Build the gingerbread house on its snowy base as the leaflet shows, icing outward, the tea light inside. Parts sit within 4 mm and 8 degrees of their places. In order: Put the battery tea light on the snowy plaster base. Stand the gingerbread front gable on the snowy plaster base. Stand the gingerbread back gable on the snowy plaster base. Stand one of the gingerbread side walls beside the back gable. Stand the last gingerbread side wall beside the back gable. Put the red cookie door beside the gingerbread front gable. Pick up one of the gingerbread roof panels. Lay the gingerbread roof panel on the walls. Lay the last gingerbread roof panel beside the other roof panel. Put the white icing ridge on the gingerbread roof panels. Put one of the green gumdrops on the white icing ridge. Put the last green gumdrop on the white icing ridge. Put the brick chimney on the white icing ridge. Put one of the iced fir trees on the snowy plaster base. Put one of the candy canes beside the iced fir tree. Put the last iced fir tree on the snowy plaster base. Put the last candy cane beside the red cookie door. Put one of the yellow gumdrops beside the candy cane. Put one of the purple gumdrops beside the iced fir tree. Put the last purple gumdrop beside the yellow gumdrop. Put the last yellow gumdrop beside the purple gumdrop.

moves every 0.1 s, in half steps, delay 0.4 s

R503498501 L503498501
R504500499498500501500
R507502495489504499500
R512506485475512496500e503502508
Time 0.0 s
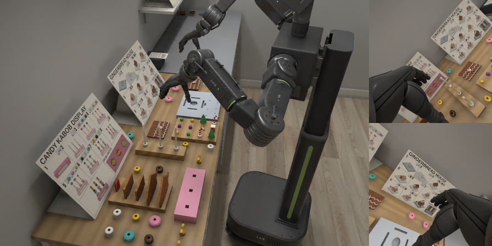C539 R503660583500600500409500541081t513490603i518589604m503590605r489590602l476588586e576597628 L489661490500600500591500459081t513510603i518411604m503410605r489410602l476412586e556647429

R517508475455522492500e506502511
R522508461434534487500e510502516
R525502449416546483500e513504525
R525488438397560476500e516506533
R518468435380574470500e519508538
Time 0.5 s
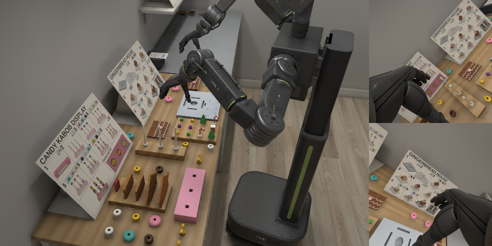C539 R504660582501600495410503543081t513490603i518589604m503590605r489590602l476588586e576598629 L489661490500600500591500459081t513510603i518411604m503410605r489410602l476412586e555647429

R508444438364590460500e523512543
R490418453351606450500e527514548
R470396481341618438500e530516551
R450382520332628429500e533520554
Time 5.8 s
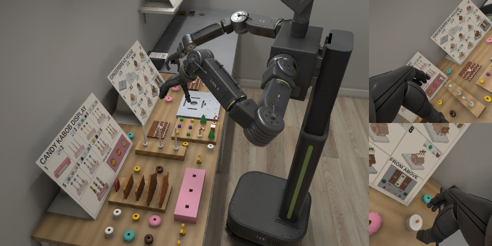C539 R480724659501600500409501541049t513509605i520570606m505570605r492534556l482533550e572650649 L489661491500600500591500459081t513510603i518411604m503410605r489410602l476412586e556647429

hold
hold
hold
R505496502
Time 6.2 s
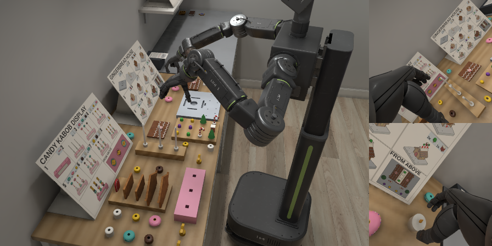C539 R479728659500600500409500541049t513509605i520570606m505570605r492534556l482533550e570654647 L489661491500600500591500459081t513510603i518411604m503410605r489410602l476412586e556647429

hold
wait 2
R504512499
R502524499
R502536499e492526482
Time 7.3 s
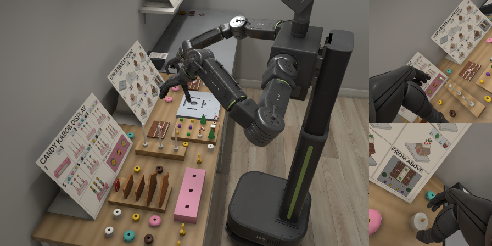C539 R479731660500600500409500541049t513509605i520570606m505570605r492534556l482533550e570656646 L489661491500600500591500459081t513510603i518411604m503410605r489410602l476412586e556647429

hold
hold
Rt500502500i500498500m500497500
Rt500508500i500492500m500492500
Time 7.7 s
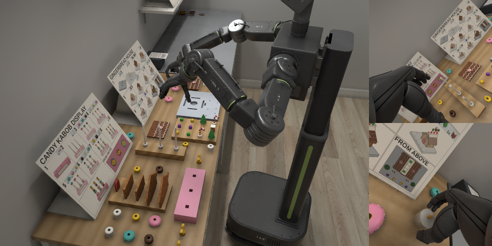C539 R479737659500600500409500541049t513509605i520570606m505570605r492534556l482533550e568660644 L489661491500600500591500459081t513510603i518411604m503410605r489410602l476412586e556647429

Rt500501500i500498500m500497500
Rt500506499i500498499m500498499r500500499
Rt500501500i500497500m500498500
Rt500504500i500495500m500496500
Rt500504500i500495500m500496501
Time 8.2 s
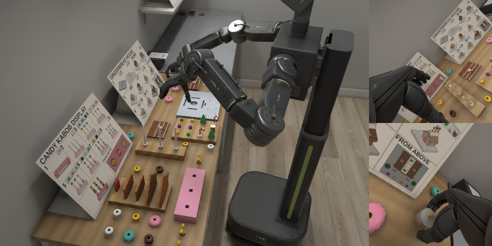C539 R479737659500600500409500541043t513511605i520567606m505567605r492534556l482533550e568660644 L489661491500600500591500459081t513510603i518411604m503410605r489410602l476412586e556647429

Rt500504500i500496500m500496500
Rt500505499m500498499
Rt501511498i499495499m500496499r500500498l501500498
R503496501t501515496i499493498m500495498
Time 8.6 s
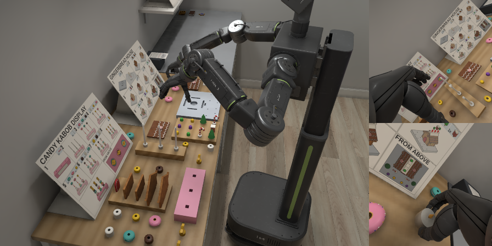C539 R479737659500600500409500541036t513515605i520563605m505563605r492534555l482533550e568660644 L489661491500600500591500459081t513510603i518411604m503410605r489410602l476412586e556647429

R502484499t501514497m500494498r500500497
R505466496t501515497i499491498m500492498l500500498
R512444479498498501500r500500498
R525428455498494501500r500500498l500500498
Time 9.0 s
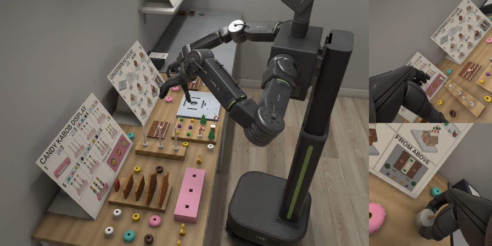C539 R479737659500600500409500541032t513517604i520561606m505561605r492534555l482533549e568660644 L489661491500600500591500459081t513510603i518411604m503410605r489410602l476412586e556647429

R542426420500492500500i499492499r500500498l501501498
R555432390500490500500e526418533 L504498501e496498501
R564444366500488500500r500500498l500501498
R569458358499486498500
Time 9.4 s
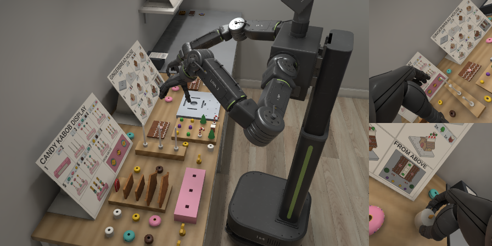C539 R480733658500600500409500541030t513518604i520560605m505561605r492534552l482533547e569657646 L489661491500600500591500459081t513510603i518411604m503410605r489410602l476412586e556647429

R572472353499486498500
R572482353499486498500r500501499l500501499e493480492
R571494351497486499500e480488479
R569506351497486499500
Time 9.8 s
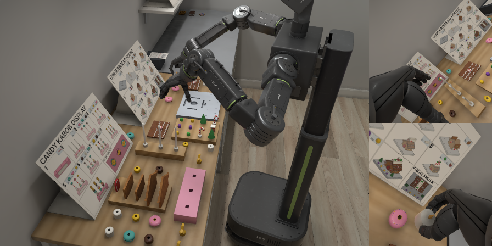C539 R487721642499600500407499536030t513518604i520560606m505561605r492534550l482534544e574643652 L489661491500600500591500459081t513510603i518411604m503410605r489410602l476412586e556647429

R566526361497486499500
R559542376499488498500r499501499
R543556415499492498500e467540465
R524556454e479538476
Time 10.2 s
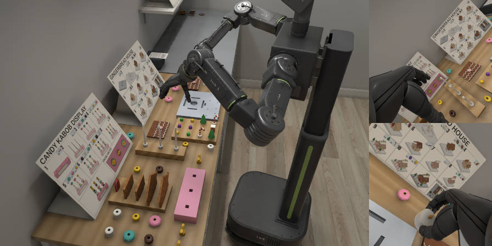C539 R498717617500600501404499528030t513518604i520560606m505561605r492534548l482535543e574639652 L489661491500600500591500459081t513510603i518411604m503410605r489410602l476412586e556647429

R512540485e489526487
hold
R503506501
hold
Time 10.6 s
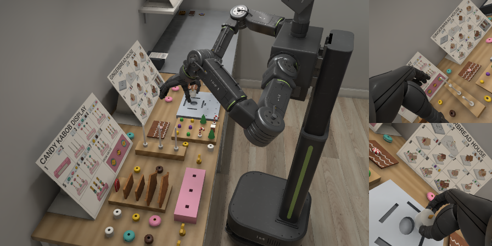C539 R508723595500600501402500522030t513518604i520560606m505561605r491535547l482535543e568643646 L489661490500600500591500459081t513510603i518411604m503410605r489410602l476412586e556647429

hold
R503498501
hold
R503500501499498503500
